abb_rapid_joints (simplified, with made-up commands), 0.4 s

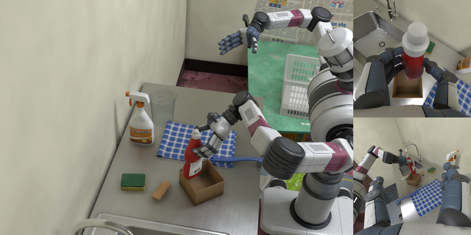R joints 158 79 38 117 1 -38 28, 481 -203 387, 33 94 -7, 91 -34 -24, 126, tips 0 -75 145, 23 74 147, 0 74 147, -23 74 147. L joints 126 40 68 120 60 98 21, 581 262 249, 66 47 -59, 59 -81 1, 43, tips 0 31 145, 23 -26 146, 0 -30 147, -23 -27 147. Torso joints 227. Camera 479 1311 1317, 12 -74 -66, -98 -18 2
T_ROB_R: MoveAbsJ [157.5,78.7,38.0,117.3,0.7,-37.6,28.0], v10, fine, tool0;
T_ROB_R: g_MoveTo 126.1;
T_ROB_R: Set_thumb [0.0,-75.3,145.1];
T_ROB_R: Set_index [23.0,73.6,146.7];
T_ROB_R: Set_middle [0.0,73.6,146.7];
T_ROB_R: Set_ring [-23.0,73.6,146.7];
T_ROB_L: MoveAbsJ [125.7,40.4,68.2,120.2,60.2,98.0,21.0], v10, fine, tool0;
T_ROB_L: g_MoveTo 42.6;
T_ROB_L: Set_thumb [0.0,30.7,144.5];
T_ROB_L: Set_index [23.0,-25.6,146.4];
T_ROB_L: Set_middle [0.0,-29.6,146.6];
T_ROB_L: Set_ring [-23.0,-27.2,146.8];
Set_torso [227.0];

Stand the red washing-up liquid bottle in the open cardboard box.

T_ROB_R: MoveAbsJ [157.9,78.7,38.0,117.4,0.5,-37.5,28.4], v10, fine, tool0;
T_ROB_L: MoveAbsJ [131.0,42.2,65.2,127.1,64.7,100.4,26.1], v150, fine, tool0;
T_ROB_L: g_MoveTo 27.9;
T_ROB_L: Set_thumb [0.0,3.0,134.4];
T_ROB_L: Set_index [23.0,-10.9,141.7];
T_ROB_L: Set_middle [0.0,-12.8,141.7];
T_ROB_L: Set_ring [-23.0,-10.2,141.8];
Set_torso [225.7];
